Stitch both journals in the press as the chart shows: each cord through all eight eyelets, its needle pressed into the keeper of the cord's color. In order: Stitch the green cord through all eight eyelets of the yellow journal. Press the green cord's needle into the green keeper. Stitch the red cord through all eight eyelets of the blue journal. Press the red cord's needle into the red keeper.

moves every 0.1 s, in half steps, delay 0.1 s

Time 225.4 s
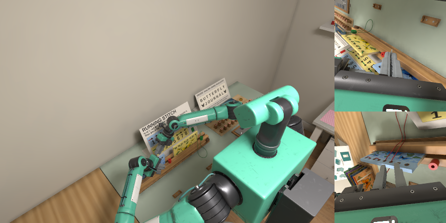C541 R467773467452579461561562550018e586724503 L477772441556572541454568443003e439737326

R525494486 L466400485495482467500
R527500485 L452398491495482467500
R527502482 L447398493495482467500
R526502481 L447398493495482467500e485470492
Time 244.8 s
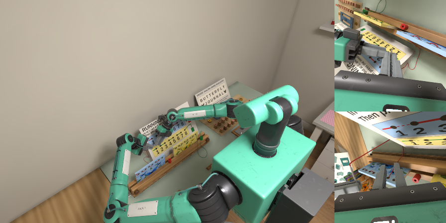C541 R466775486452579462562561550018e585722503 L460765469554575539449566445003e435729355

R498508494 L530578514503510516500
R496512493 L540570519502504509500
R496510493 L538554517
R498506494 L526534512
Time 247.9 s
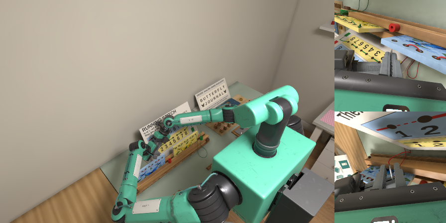C541 R461784481453579460564561546018e579727498 L469785474548579538439561449003e440737359

hold
hold
hold
L502498499500500500515
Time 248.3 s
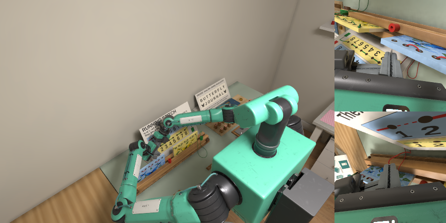C541 R461784481453579460564561546002e579727498 L469785474548579538439561449003e440737360

hold
hold
hold
hold
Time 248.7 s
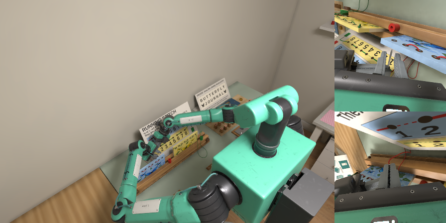C541 R461784481453579460564561546002e579727498 L469785474548579538439561449018e440737360

hold
R503498497501498502500 L496486493
R505498496 L488472486501500502500
R508498493503496503500 L478452474
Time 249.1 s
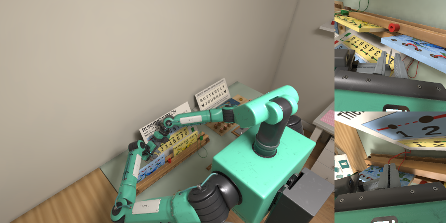C541 R461784481453579460563561547002e579727498 L468783473548579538439561449018e440736359

R509498489505496503500 L478442459
R516498481 L507458444
R523498475501498502500 L540486439500500500500
R528498471 L551518464
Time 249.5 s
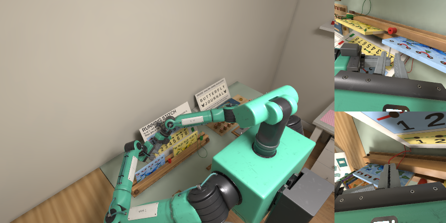C541 R463784478453579461562561550002e581727499 L467775463548579539439561450018e436732350

R528498471 L547538496500500500500
R524498476 L539544514
R518498482 L530540519e514516525
R512498487 L519526513
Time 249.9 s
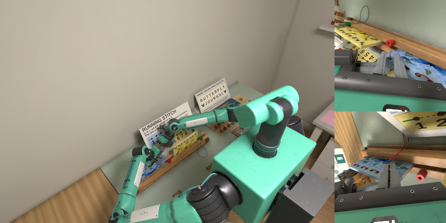C541 R468784473453579461561561550002e586728501 L476782462548579539439561450018e438736348

R508498491 L510510505
L506502500
hold
hold
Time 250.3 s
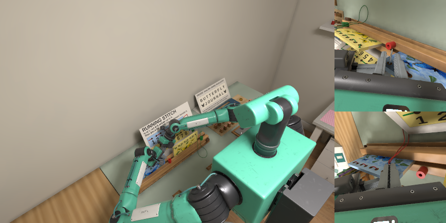C541 R469784471453579461561561550003e587728501 L477785463548579539439561450018e439737350

L500498500500500500482
hold
hold
hold
hold
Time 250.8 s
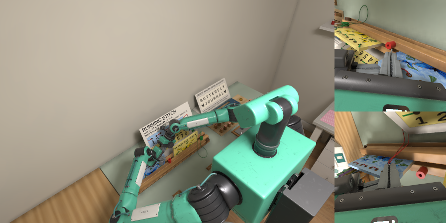C541 R469784471453579461561561550003e587728501 L477785463548579539439561450002e439737350

hold
R503498500500500500515
hold
hold
hold
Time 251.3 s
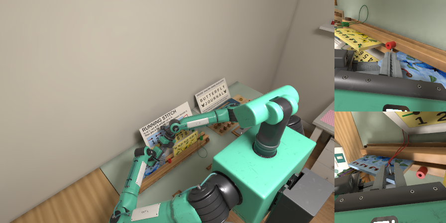C541 R469784471453579461561561550018e587728501 L477785464548579539439561450002e439737350

R506492500 L508498491
R511482506 L519498479
R519470513 L532494464
R527458516 L545486451500498497500
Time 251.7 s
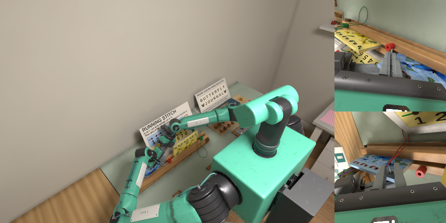C541 R470783472453579461561561550018e588727502 L479785461548579539439561450002e439738348

R530456516 L544466447498494489500
R528464511 L532432454496488477500
R525472505500498500500 L516410463494484468500
R523476499502494499500 L498406470494482466500
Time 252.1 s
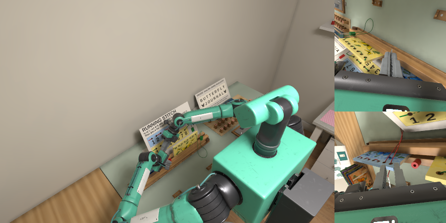C541 R476775475453579461561561550018e594723506 L487777451552575540448566446003e438736338

R522480495503490497500 L482408479494482466500
R522484492503486497500 L464410486495482467500
R523488490504484499500 L454410492495482467500
R524488488504484499500 L449410493495482467500e489474481
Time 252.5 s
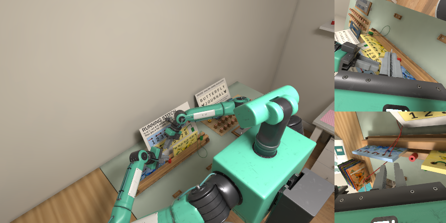C541 R480770474456580460558559556018e597721508 L482757446563563546474573437003e435731329

R524488488506482498500 L447410493495482467500e489472481
R524488488506482498500 L445408495495482467500e491478484
R524488488505482496500 L449410496495482467500e492482488
R524488488505482496500 L452410496495482467500e492482488
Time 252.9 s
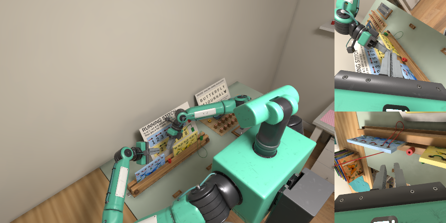C541 R485768472463583458551556565018e598718509 L470738445570548553501573432003e432725324

R522488489506482498500 L459410498495482467500e493482492
R525486489506482498500 L463408500495482467500e495484494
R522488489504484499500 L473408499495482467500e493482495
R521492490503484497500 L480410501495482467500
